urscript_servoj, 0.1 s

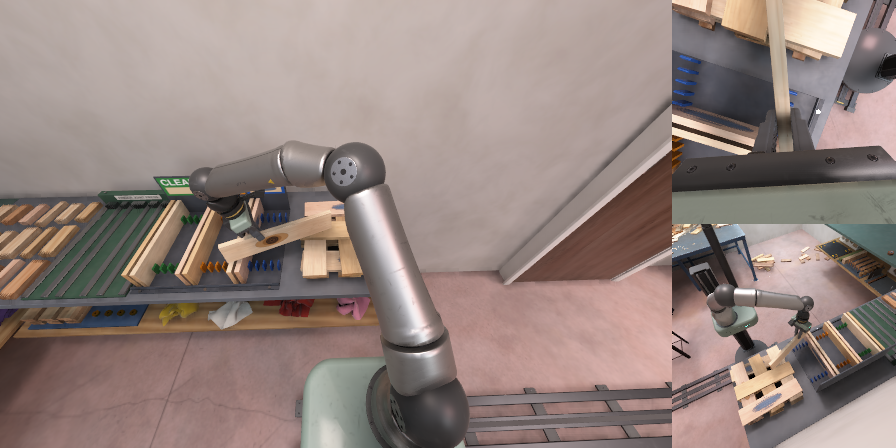R joints -15 48 52 83 130 -81 -37, 465 371 194, 10 -27 -96, -92 -39 1, 15. Torso joints 579. Base. Camera 11 147 739, 67 -2 -74, -3 -100 0
servoj([-0.2664, 0.8408, 0.9151, 1.4551, 2.2731, -1.4213, -0.6427])
rq_move(219)
set_torso([0.579])
set_base([0.000, 0.000, 0.0000])

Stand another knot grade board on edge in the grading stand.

servoj([-0.3336, 0.8874, 0.9239, 1.3630, 2.2254, -1.4504, -0.7583])
rq_move(255)
set_base([0.000, 0.000, 0.0001])
